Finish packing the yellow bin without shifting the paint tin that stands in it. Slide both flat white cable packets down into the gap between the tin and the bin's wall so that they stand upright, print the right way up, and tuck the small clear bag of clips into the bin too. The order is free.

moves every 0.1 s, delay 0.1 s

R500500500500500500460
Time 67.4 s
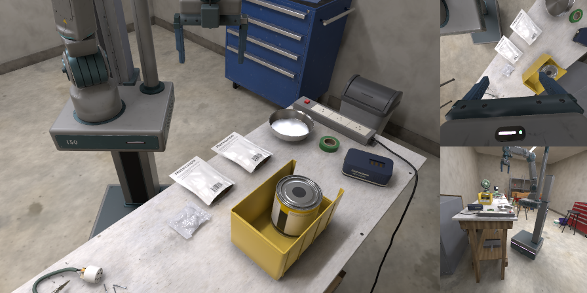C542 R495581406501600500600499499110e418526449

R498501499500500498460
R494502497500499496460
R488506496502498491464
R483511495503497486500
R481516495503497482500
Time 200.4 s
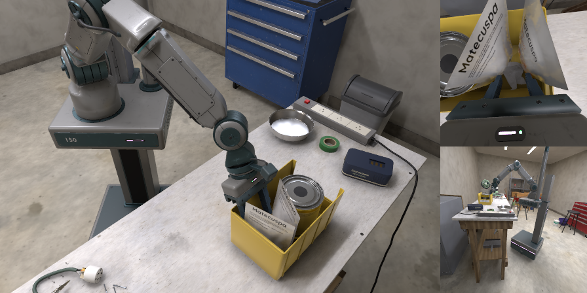C542 R523659362531590468429500430051e443553410

R498488502
R497478503
R496471503
R495465504
R494461506
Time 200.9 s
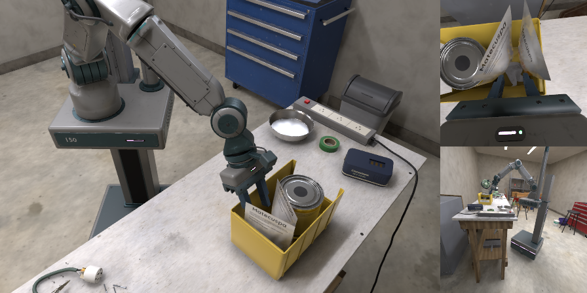C542 R522650363531590468429500430040e439549412

R492456508
R490452509
R489448510
R489448510501500500530
R492455509
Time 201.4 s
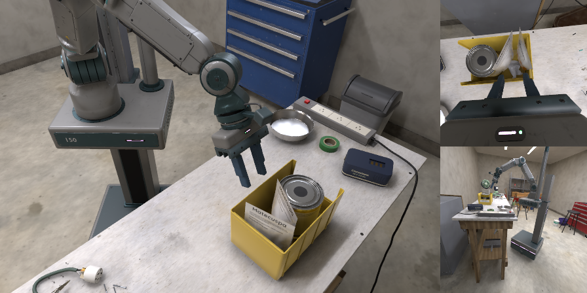C542 R518627367531590468429500430040e428539419

R494466506e490488516
R497481503e496493511
Re499497505
hold
hold
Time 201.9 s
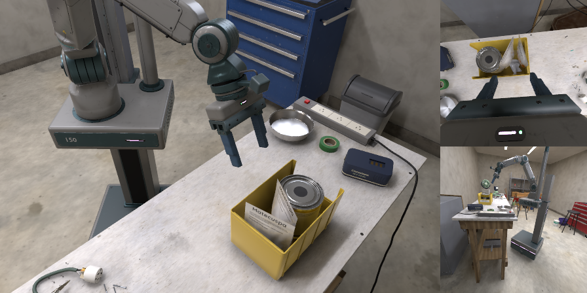C542 R516615370531590469429500430070e423533425

R500500500
hold
hold
hold
hold
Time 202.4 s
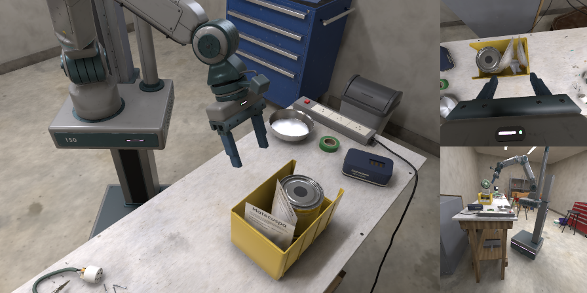C542 R516615370531590469429500430070e423534425

hold
hold
hold
hold
hold
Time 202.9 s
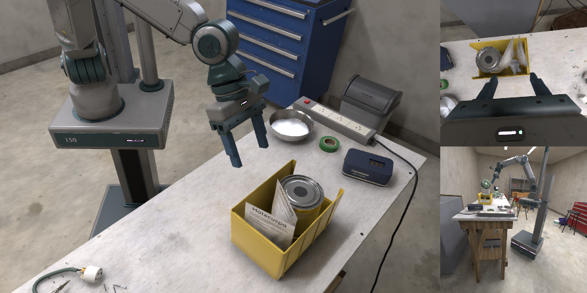C542 R516615370531590469429500430070e423534425

done
